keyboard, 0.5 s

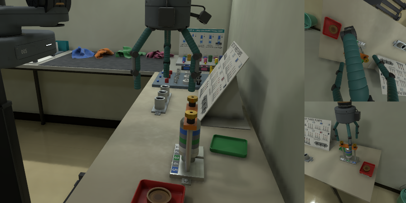R 33 187 601, -1 100 1, -82 -1 58, 128. Base. Camera 429, 0 36 93, 100 -1 0

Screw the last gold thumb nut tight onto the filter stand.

esc
